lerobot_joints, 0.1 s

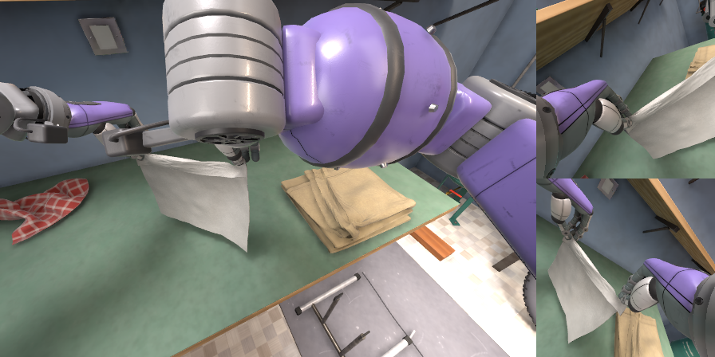R joints 116 18 -71 126 48 -114 82, 456 16 288, 22 -8 -97, 97 11 21, 0, tips 15 49 121, 21 53 125, 4 54 125, -13 48 122. L joints 81 61 -34 121 61 -73 29, 535 211 258, 22 -8 -97, -91 33 -24, 0, tips 16 -44 123, 21 -59 126, 4 -58 125, -12 -53 121. Torso joints 411. Base. Head -5 42. Camera 177 -7 498, 74 -6 -67, -9 -100 0
{"right_j1.pos": 116.3, "right_j2.pos": 18.5, "right_j3.pos": -71.1, "right_j4.pos": 126.0, "right_j5.pos": 47.8, "right_j6.pos": -114.0, "right_j7.pos": 81.6, "right_grip.pos": 0, "right_thumb_x.pos": 14.9, "right_thumb_y.pos": 48.6, "right_thumb_z.pos": 121.0, "right_index_x.pos": 21.3, "right_index_y.pos": 53.3, "right_index_z.pos": 125.4, "right_middle_x.pos": 3.5, "right_middle_y.pos": 54.0, "right_middle_z.pos": 125.5, "right_ring_x.pos": -12.8, "right_ring_y.pos": 47.9, "right_ring_z.pos": 121.9, "left_j1.pos": 80.8, "left_j2.pos": 60.6, "left_j3.pos": -34.4, "left_j4.pos": 121.4, "left_j5.pos": 61.0, "left_j6.pos": -73.1, "left_j7.pos": 28.5, "left_grip.pos": 0, "left_thumb_x.pos": 16.4, "left_thumb_y.pos": -44.3, "left_thumb_z.pos": 122.5, "left_index_x.pos": 21.0, "left_index_y.pos": -58.6, "left_index_z.pos": 126.0, "left_middle_x.pos": 3.9, "left_middle_y.pos": -58.5, "left_middle_z.pos": 125.0, "left_ring_x.pos": -12.4, "left_ring_y.pos": -52.6, "left_ring_z.pos": 121.5, "t1.pos": 410.8, "forward.pos": 0.0, "left.pos": 0.0, "turn_left.pos": 0.0, "pan.pos": -5.0, "tilt.pos": 42.1}

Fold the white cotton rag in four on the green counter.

{"right_j1.pos": 119.7, "right_j2.pos": 15.4, "right_j3.pos": -75.0, "right_j4.pos": 124.5, "right_j5.pos": 50.4, "right_j6.pos": -114.5, "right_j7.pos": 88.3, "right_grip.pos": 0, "right_thumb_x.pos": 17.7, "right_thumb_y.pos": 65.1, "right_thumb_z.pos": 112.4, "right_index_x.pos": 19.9, "right_index_y.pos": 38.9, "right_index_z.pos": 118.9, "right_middle_x.pos": 4.6, "right_middle_y.pos": 45.3, "right_middle_z.pos": 121.1, "right_ring_x.pos": -12.8, "right_ring_y.pos": 47.9, "right_ring_z.pos": 122.0, "left_j1.pos": 79.4, "left_j2.pos": 62.8, "left_j3.pos": -33.3, "left_j4.pos": 119.7, "left_j5.pos": 65.2, "left_j6.pos": -70.4, "left_j7.pos": 23.6, "left_grip.pos": 0, "left_thumb_x.pos": 17.8, "left_thumb_y.pos": -62.9, "left_thumb_z.pos": 114.1, "left_index_x.pos": 20.0, "left_index_y.pos": -42.7, "left_index_z.pos": 119.7, "left_middle_x.pos": 4.5, "left_middle_y.pos": -52.0, "left_middle_z.pos": 121.9, "left_ring_x.pos": -12.4, "left_ring_y.pos": -53.0, "left_ring_z.pos": 121.5, "t1.pos": 409.6, "forward.pos": 0.2, "left.pos": -0.1, "turn_left.pos": 0.0, "pan.pos": -5.1, "tilt.pos": 42.1}
